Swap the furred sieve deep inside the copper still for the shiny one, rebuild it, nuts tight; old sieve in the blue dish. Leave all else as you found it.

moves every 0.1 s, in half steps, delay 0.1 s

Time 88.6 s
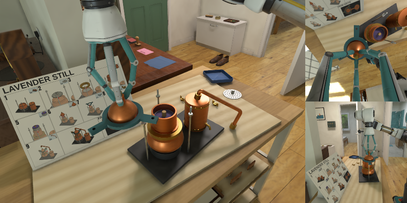C535 R468568340501600500595499469017t500487699i513508699m486509700e547511383

R428588437
R441604449
R456618461
R467626469
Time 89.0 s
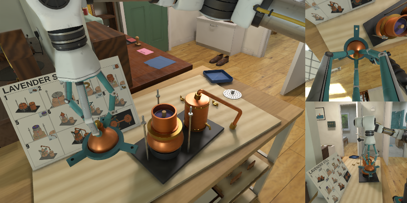C535 R459583333501600500595499469017t500487699i513508699m486509700e537519375

R476630477
R483630483
R490626489
R495616491
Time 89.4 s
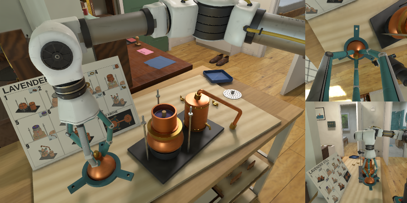C535 R455605330501600500595499469017t500487699i513508699m486509700e533531373

R498592494
R500564496
R501542497
R501530497
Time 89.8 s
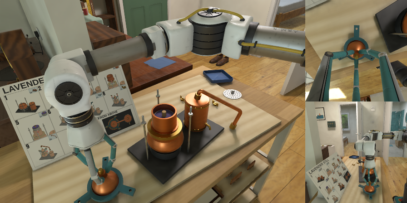C535 R455619329500600500595500469017t500487699i513508699m486509700e532538373

R501518497
hold
hold
hold
R501498497t500510496i487493495m514491494
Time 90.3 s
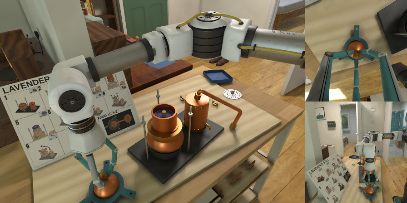C535 R455622329500600500595500469018t500487699i513508699m486509700e532540373

Rt500501500i500500501m500500501
R501496497t500499500i501500500m499500500
R501492497t500499500i501501500m499501500
R501472497t500499499i501501499m498501499
R501448497t500498499i501501499
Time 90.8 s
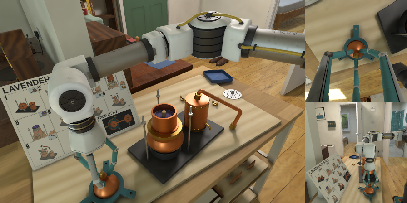C535 R455621329500600500595500469022t500484700i516509700m485510700e532539373

R502416499t500491500i507504500m493503500
R505394502t500486500i511506500m490506500
R512378508t500484500i514508500m487507499
R523372515t500484500i515508500m486508499
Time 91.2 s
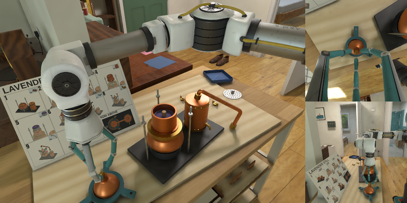C535 R455608330500600500595500469044t500472699i525514699m476514700e533531374

R540376528t500484500i515509500m485508500
R555386539t500483500i515509500m485509500
R571406555t500483500i515509500m485509500
R584426565t500484500i515508500m485509500
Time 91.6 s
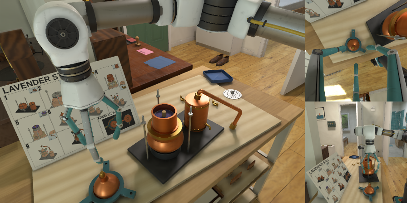C535 R461588335500600500595501469089t500449699i544526699m457525699e541521380

R596452575t500484500i515508500m485508500
R602470580t500485500i514508500m486508500e596482580
R604486581i508505500m491505500e599494578
R605496583
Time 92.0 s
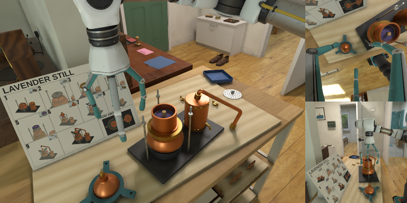C535 R477580347499600500595501469132t500428699i563536700m438536700e556517394

R604502581
R601506578
R586512564
R565516549
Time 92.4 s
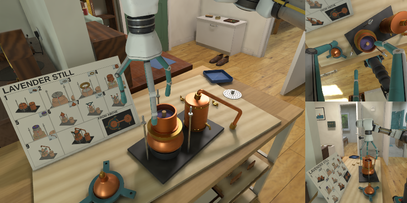C535 R495580361499600500595501469136t500426699i564537700m436537700e574519405

R538514527
R517506511
hold
hold
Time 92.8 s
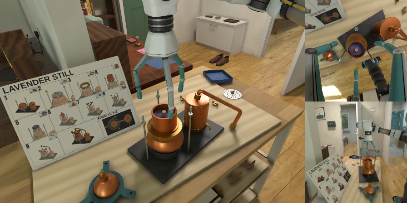C535 R501583367500600500595500469136t500426699i564537700m436537700e579521407

hold
R499524496
R499554498
R499586498
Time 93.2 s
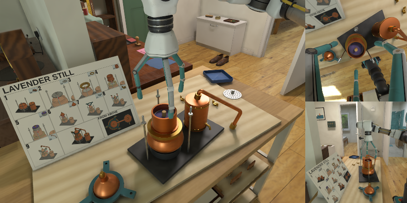C535 R501584367500600500595500469136t500426699i564537700m436537700e579522408

R500600500
R501598497e501544508
R500586496500500500500e500540506
R501570497
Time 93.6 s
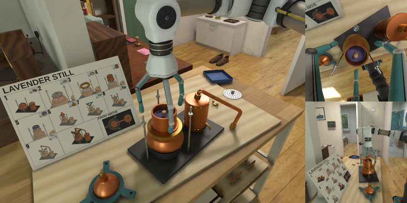C535 R501601367500600500595500469136t500426699i564537700m436537700e579529409

R500554496
R499534498
hold
hold
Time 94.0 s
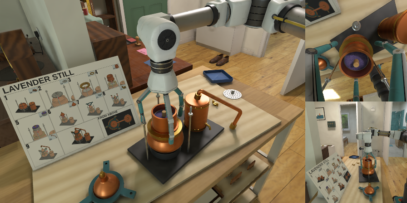C535 R501609367500600500595500469136t500426699i564537700m436537700e578533410

hold
Rt500503500i498499500m502499500
Rt500509500i493496500m507496500
Rt500513500i490494500m510494500
Rt500512500i490494500m510494500
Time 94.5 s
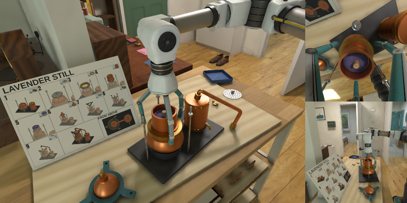C535 R501610367500600500595500469119t500435699i558533700m442533700e578533410

Rt500505500i491495500m509495500
Rt500501500i499500500m501500500
R501498497t500519499i478487499m523487499
Rt500539495i454473492m546473492
Rt500553490i437464482m563463482
Rt500548492i441466485m559465485
R501494497t500541494i448469488m553469488
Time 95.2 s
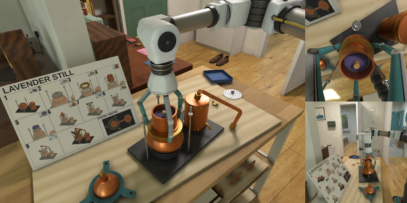C535 R501610367500600500595500469107t500442699i553531699m447531699e578533410

R501472497t500536496i454472491m547472491
R501446497t500532497i458475493m543475493
R500416496t500530497i461477494m540477494
R500402496t500528498i462478495m538477495
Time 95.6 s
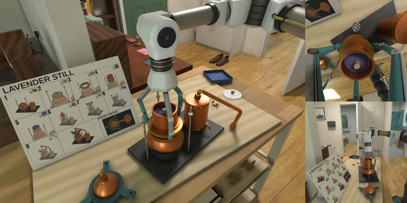C535 R501604367500600500595500469108t500442699i553531699m447531700e579531409

R499392496t500527498i463479495m536478495
R499392496i464479495
R499392496
R501400502t500526498m535479495
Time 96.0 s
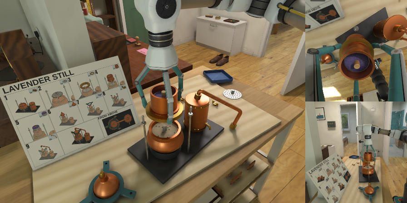C535 R501587367500600500595500469108t500442699i553531699m447531699e579523408

R497422533i465479496m535479496
R496450570m535480496
R495476608e536500512
R495488630m536479496e535504513
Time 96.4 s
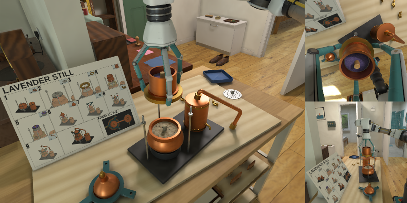C535 R500577379500600500595500469108t500442699i553531700m447531700e582519408

R494492639
R494494639
R492500639
R493510637
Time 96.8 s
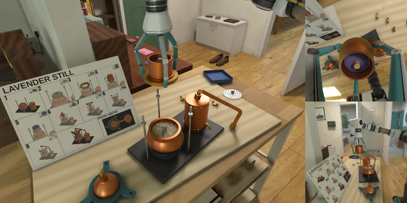C535 R499577400500600499595499469108t500442699i553531700m447531700e586521410

R495530630
R494552622
R495578606
R495596589i464480495m536479495
